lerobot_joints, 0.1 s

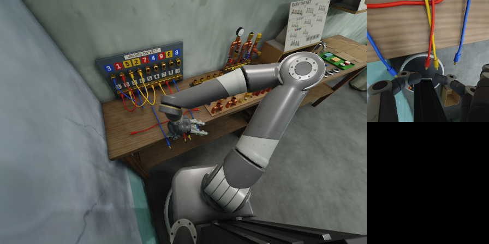R joints 49 54 95 140 -91 91 145, 358 106 37, 3 -19 -98, 10 -98 19, 27, tips 0 -26 158, 30 125 157, 0 24 160, -30 122 160. Torso joints 635. Base. Camera 11 148 692, 56 -6 -83, -11 -99 0
{"j1.pos": 48.7, "j2.pos": 53.6, "j3.pos": 95.0, "j4.pos": 140.2, "j5.pos": -91.2, "j6.pos": 91.1, "j7.pos": 144.9, "grip.pos": 18, "thumb_x.pos": 0.0, "thumb_y.pos": -26.3, "thumb_z.pos": 157.8, "index_x.pos": 30.3, "index_y.pos": 124.8, "index_z.pos": 157.0, "middle_x.pos": 0.0, "middle_y.pos": 23.7, "middle_z.pos": 159.8, "ring_x.pos": -30.3, "ring_y.pos": 121.7, "ring_z.pos": 159.7, "t1.pos": 635.0, "forward.pos": 0.0, "left.pos": 0.0, "turn_left.pos": 0.0}

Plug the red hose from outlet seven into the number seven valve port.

{"j1.pos": 47.9, "j2.pos": 53.8, "j3.pos": 93.8, "j4.pos": 140.3, "j5.pos": -92.0, "j6.pos": 90.3, "j7.pos": 144.4, "grip.pos": 18, "thumb_x.pos": 0.0, "thumb_y.pos": -25.8, "thumb_z.pos": 157.6, "index_x.pos": 30.3, "index_y.pos": 124.8, "index_z.pos": 157.2, "middle_x.pos": 0.0, "middle_y.pos": 23.7, "middle_z.pos": 159.6, "ring_x.pos": -30.3, "ring_y.pos": 126.0, "ring_z.pos": 155.5, "t1.pos": 635.0, "forward.pos": 0.1, "left.pos": 0.0, "turn_left.pos": 0.0}
